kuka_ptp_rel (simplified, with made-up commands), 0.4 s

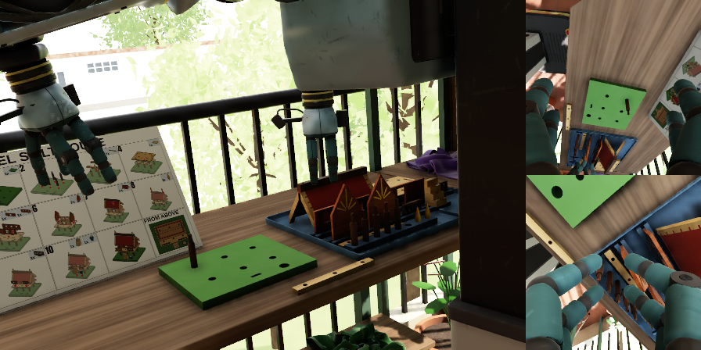R joints 37 54 -61 128 57 -94 112, 349 -176 159, 1 0 -100, 68 -73 1, 20, tips 19 -18 131, 19 18 131, -19 19 131, -19 -18 131. L joints 46 71 -47 115 88 -87 -137, 423 277 258, 2 -21 -98, 100 7 0, 112, tips 19 66 131, 19 -66 131, -19 -66 131, -19 66 131. Torso joints 800. Base. Camera -298 556 398, 73 -65 -23, -68 -73 -11

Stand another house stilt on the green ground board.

R: PTP_REL {A1 -11.84, A2 24.94, A3 -0.60, A4 4.79, A5 0.03, A6 23.04, A7 -7.22}
R: GRIP(20.3)
L: PTP_REL {A1 0.05, A2 -0.16, A3 -0.04, A4 -0.23, A5 -0.05, A6 -0.08, A7 -0.09}
L: GRIP(111.1)
